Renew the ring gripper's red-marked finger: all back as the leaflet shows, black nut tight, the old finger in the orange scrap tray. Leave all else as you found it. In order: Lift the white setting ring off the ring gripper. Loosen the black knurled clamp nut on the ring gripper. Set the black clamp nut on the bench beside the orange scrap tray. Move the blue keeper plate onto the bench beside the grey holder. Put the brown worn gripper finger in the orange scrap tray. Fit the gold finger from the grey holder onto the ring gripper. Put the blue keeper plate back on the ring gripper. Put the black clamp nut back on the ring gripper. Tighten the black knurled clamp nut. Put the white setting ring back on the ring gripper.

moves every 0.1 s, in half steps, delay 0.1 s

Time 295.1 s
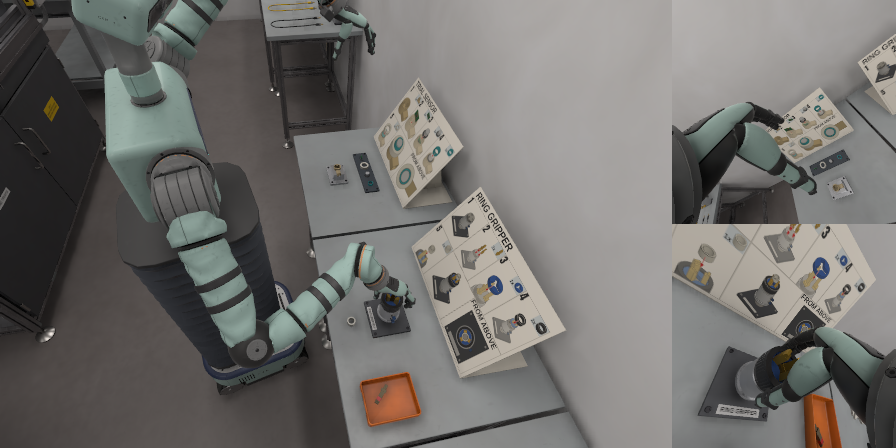C551 R541712356500600501600500500068t513499605i518580605m504579605e461666307 L512603468500600500408500461081t513510603i518411604m503410605e436567510

R496496501504394499500
R496494497504396499500
R499492494502400498500e536436485
R501492494502402498500e535482511
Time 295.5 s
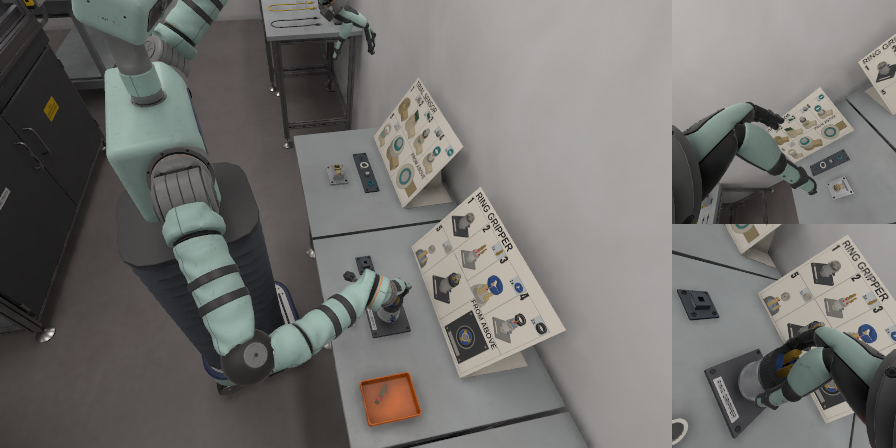C551 R540712356499600501570500571068t513499605i518580605m504580605e467648298 L512603468500600500408500461081t513510603i518411604m503410605e436567510

R502492498502398498500
R500492502503394496500
R498494502502394498500
R498494502502394500500
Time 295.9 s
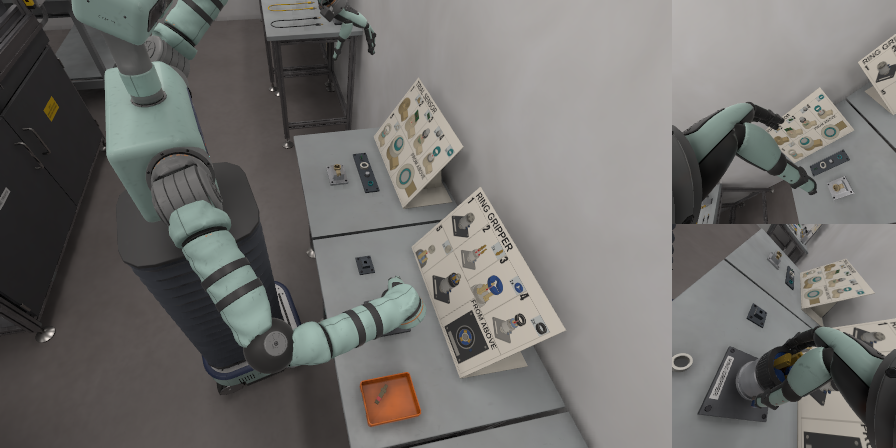C551 R540712355500600502499498600068t513499605i518580605m504580605e477652307 L512603468500600500408500461081t513510603i518411604m503410605e436567510

R500494502500396498500
R500494502500414498500
R498494502498438500500
R498494502498466500500
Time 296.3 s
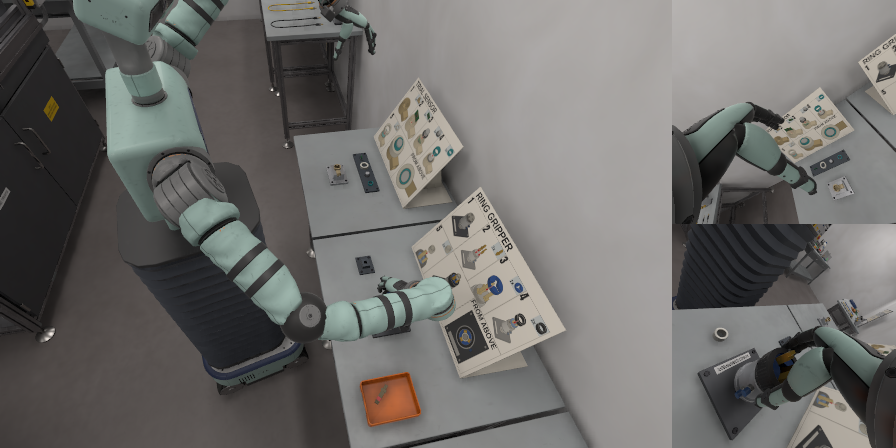C551 R540712355500600503439498579068t513499605i518580605m504580605e489652319 L513603468500600500408500461081t513510603i518411604m503410605e436567510

R498494500498488500500
hold
hold
R498496502500504500500t499501500i499497500m500497500
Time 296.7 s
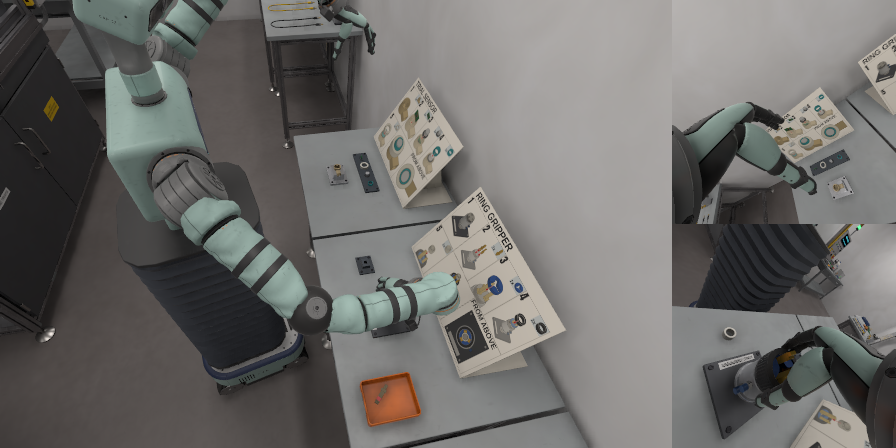C551 R540712355500600502435498576068t513499605i518580605m504580605e490651320 L512603468500600500408500461081t513510603i518411604m503410605e436567510

R498496502500506500500t499504500i499495500m500495500
R498496502500506500500i500495500m500495500
R496496501500506500500t500504500i500495500m500495500
R496496501500508500500t500503500i500495500m500495500
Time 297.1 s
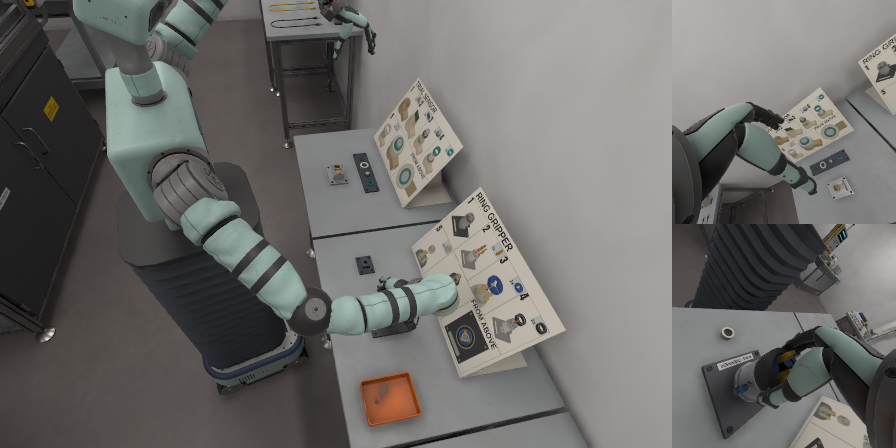C551 R540712355500600502438498579059t512502605i518574605m504574605e489652319 L512603468500600500408500461081t513510603i518411604m503410605e436567510

R498496502500508500500t500503500i500495500m500495500
R496496499500506500500t500503500i500495500m500495500
R496496499500506500500t500503500i500499500m500501500
R498498500500508500500t500503500i500501500m500501500
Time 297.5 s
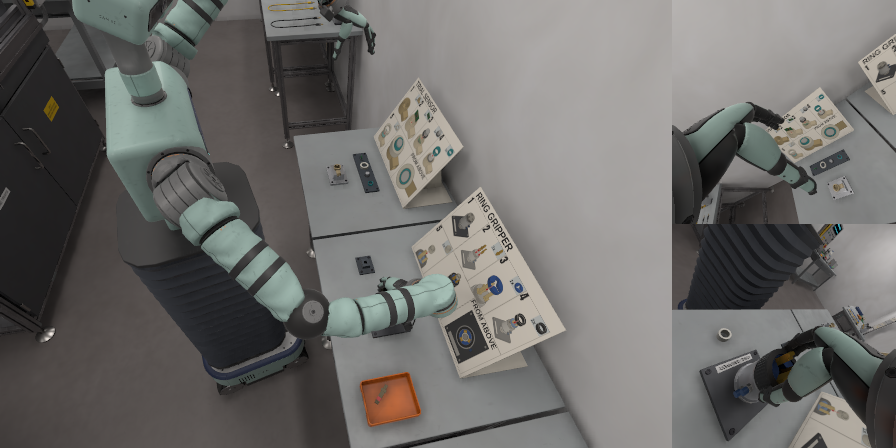C551 R540712355500600502442498582054t512505605i518571605m504572605e489652318 L512603468500600500408500461081t513510603i518411604m503410605e436567510

R500498500500510500500i500497500m500498500
R498496502500524500500t501510500i500491500m500494500
R496496501500546500500t501517499i499486499m500491499
R496496501500570500500t501518499i499486499
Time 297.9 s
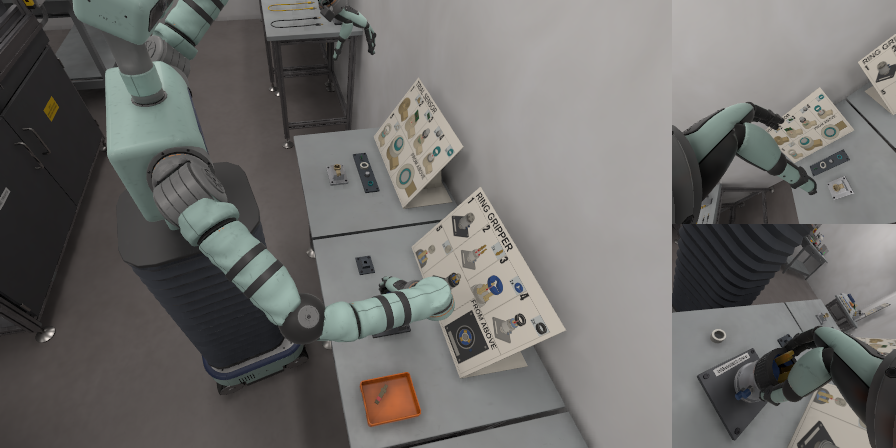C551 R540712356500600502460498592051t512507605i518570605m504572605e485652314 L512603468500600500408500461081t513510603i518411604m503410605e436567510

R498496502500590502500t502519498i499486498m500491499
R498498500502600502500
R498498500502600500500
R498498500500600500500
